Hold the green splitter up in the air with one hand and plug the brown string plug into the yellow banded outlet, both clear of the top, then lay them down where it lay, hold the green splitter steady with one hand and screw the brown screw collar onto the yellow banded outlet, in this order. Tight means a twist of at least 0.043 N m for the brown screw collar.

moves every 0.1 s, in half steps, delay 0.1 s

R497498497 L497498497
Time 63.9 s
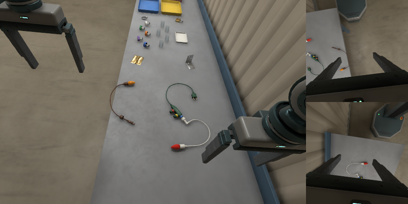C554 R562602281500600500400500503128e588521200 L438589343500600500400500503128e373540291

R498502499 L497502497
R498512499e497514507 L497512497e506518501
R498528499e497530507 L498528499e506534501
R499544496e499546504 L498546499e506550501
R500558498e499554506 L498560499e505558503
R500560498e499556506 L498562499e504562501
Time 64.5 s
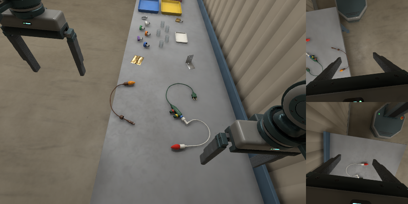C554 R562607281500600500400500503128e588528201 L438594343500600500400500503128e372547291

R497560497e499558506 L497560497e504562501
R497558497e499558506 L497558497e504562501
R497554497e499556506 L497554497e506560501
R497550497e499554506 L497552497e506556501
R498548499e497552507 L500548498e508554500
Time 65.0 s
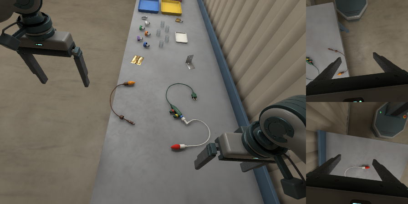C554 R562620281500600500400500503128e588540201 L438607343500600500400500503128e372559291

R498550499e499552506 L500550498e506554501
R498546499e497548505 L500546498e506552501
R498546499e499548504 L497548497e506552501
R497542497e497548505 L497544497e506550501
R499532496e497542503 L497534497e508544498
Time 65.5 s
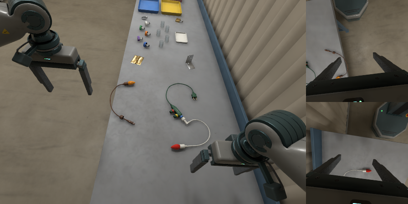C554 R562631281500600500400500503128e588550201 L438618343500600500400500503128e372569291

Re497526503
hold
R498498499
hold
hold
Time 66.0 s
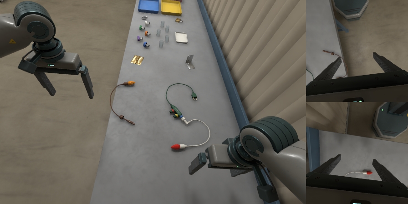C554 R562634281500600500400500503128e588554201 L438621342500600500400500503128e373572291

hold
R498498500500502500460 L500500498500500500460
R494500512503514503460 L505502497500494500460
R489502525504528509460 L515506494500490498460
R485506542506546517460 L525512494498482499460
